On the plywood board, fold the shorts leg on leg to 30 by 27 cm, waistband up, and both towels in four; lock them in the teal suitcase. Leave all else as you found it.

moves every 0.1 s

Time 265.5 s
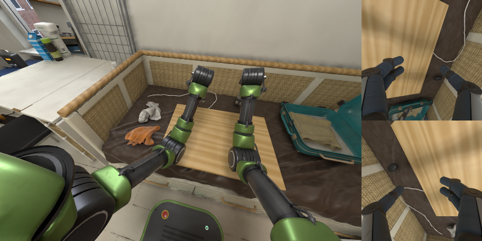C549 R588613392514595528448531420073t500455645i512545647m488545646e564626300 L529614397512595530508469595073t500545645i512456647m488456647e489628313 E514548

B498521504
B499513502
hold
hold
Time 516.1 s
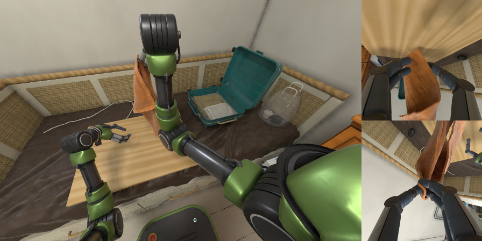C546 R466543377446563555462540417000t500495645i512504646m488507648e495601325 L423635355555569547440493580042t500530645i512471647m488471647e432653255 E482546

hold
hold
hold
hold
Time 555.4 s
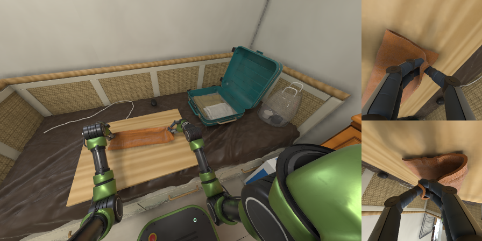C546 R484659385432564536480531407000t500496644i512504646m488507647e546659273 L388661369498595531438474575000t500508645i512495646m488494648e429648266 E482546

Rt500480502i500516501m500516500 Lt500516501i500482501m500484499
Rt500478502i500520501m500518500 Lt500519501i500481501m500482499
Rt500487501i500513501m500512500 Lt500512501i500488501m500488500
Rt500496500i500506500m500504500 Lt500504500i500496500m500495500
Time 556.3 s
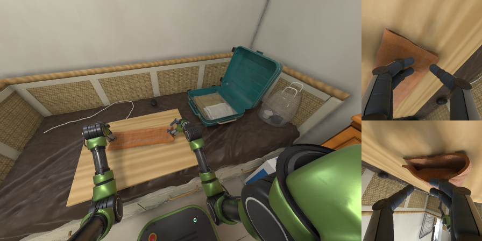C546 R484659386432564536480531407030t500476645i512523647m488523647e546659273 L388661369498595531438475575031t500525645i512477647m488477646e429648266 E482546

R504499504 L498498502
R507499505 L496498502
R508500504 L495497502
hold
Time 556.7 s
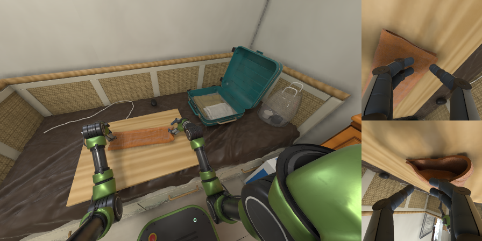C546 R485659387432564536480531407030t500476645i512523647m488523647e546659274 L387660370498595531438475575031t500525645i512477647m488477646e429647267 E482546

R503499501
R501499500
L500499499
hold
R502499500 L499499499
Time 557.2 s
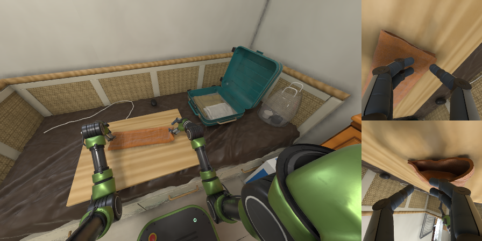C546 R486659388432564536480531407030t500476645i512523647m488523647e546659274 L386660370498595531438475575031t500525645i512477647m488477646e428647267 E482546

R508499502 L493498498
R515498505500501500500 L486496497500499500500
R522497508499502499500 L480493495
R526496509 L476491494500498500500
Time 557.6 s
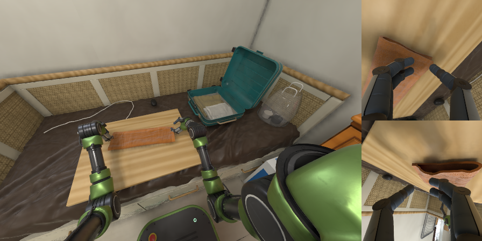C546 R491658389433564537479530407030t500476645i512523647m488523647e547659274 L382659369498595531438475574031t500525645i512477647m488477646e427647268 E482546

R526494509498503498500 L475488492500498500500
R525492508498504497500 L475485491500497500500
R523489507496506495500 L476481490500496500500
R521486506495507493500 L478477488499495500500
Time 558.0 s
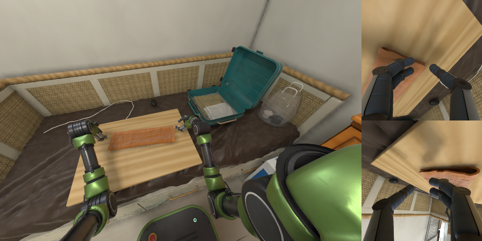C546 R498657392436567537476529407030t500476645i512523647m488523647e547658277 L375655367497595531436475572031t500525645i512477647m488477646e423645269 E482546

R519482504495508493500 L481474486499495500500
R517479503495508492500 L484472485499495500500
R514477501495508493500 L487470485500496500500
R510476500495507493500 L490469485500496500500
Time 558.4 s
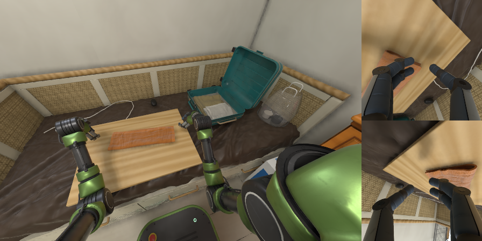C546 R505650393446575539470526408030t500476645i512523647m488523647e546657282 L369646362496595530432475569031t500525645i512477647m488477646e420643270 E482546

R507478498495506494500 L494471485499496499500
R504479497496505495500 L496474487
R503486497 L498481491
R502491498499502498500 L499489495500499500500
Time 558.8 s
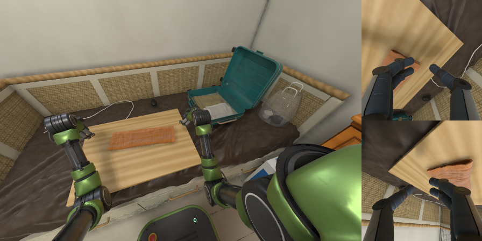C546 R506644393452579538466523409030t500476645i512523647m488523647e544655287 L367638358495596529429476567031t500525645i512477647m488477646e418641272 E482546

R501497499
hold
hold
hold
R503498501499501500500t500492500i500509500m500508500 L511500502500497499500t500507500i500493500m500493500
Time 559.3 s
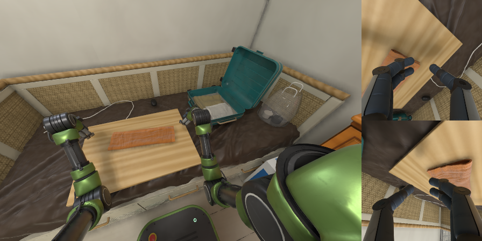C546 R506644393453579538466523409030t500476645i512523647m488523647e544655288 L367637358495596529429476566031t500525645i512477647m488477646e417641272 E482546

R505496502497502500500t500489500i500511500m500511500 L521500505500495498500
R508494504496503500500 L531500508499492497500
R510493504495504501500 L536500510499491497500t500502500
R512493505494505501500 L541501511499489496500
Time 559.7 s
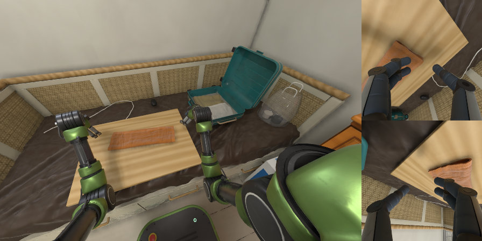C546 R509642394454581536463519409051t500465645i512533647m488534647e543654291 L376638361496596528423479560044t500531645i512470647m488470646e421642273 E482546

R512492505494505501500 L545501512500489496500
R512491505494505500500 L548502512499488495500
R513491505493505500500 L550503513499487495500
R514491506493506500500 L553504513499486495500
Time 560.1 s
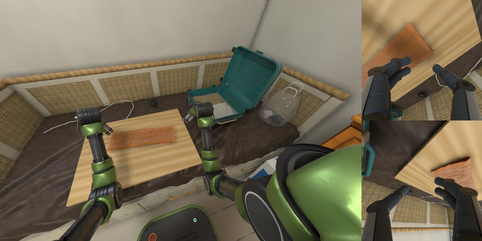C546 R512640395455583533458514410052t500465645i512534647m488534647e543652296 L389639364497596527416483551044t500531645i512470647m488470646e428641277 E482546

R514492507492506501500 L555505513499485495500
R514492507492506501500 L558506513499485494500
R514491507492506501500 L559507513499484494500
R515492507492507501500 L561507513499484494500
